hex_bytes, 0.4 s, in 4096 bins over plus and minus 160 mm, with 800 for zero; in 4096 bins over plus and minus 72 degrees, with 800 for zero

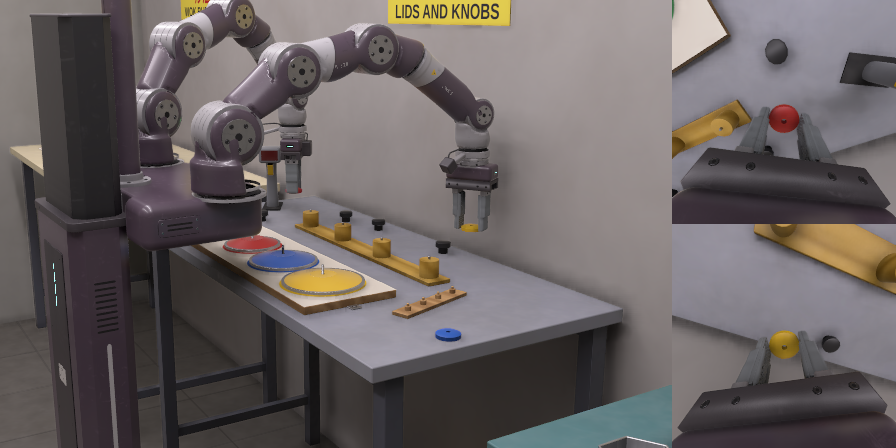R 273 426 1756, 1 100 0, -86 1 50, 41. L -107 428 2166, 0 100 0, 11 0 99, 41. Base. Camera 512, 0 24 97, 100 1 0

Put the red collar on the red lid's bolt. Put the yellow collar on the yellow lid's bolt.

7FD7FB7FE800800800A127F980C7FC800800800A157E6802800
